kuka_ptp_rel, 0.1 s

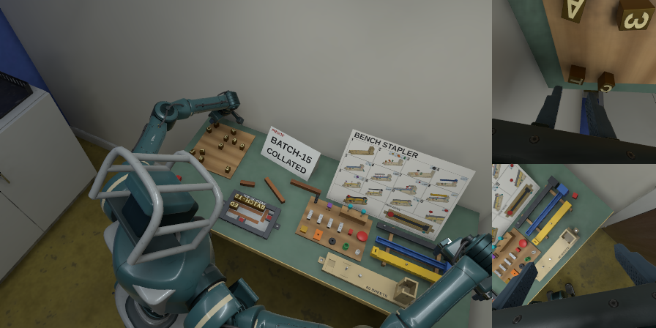R joints 125 55 -97 52 -90 102 -172, 531 -517 384, 29 -5 -96, -20 -98 -1, 110. L joints 93 42 -118 52 78 -81 -69, 563 519 58, -7 51 -86, -99 -13 0, 34. Torso joints 352. Base. Camera -37 -395 1203, 38 45 -81, 76 -65 1

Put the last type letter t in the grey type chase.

R: PTP_REL {A1 -0.02, A2 -0.04, A3 0.00, A4 -0.06, A5 0.00, A6 -0.01, A7 -0.02}
L: PTP_REL {A1 -0.40, A2 -0.21, A3 0.05, A4 -0.21, A5 -0.02, A6 0.23, A7 0.16}
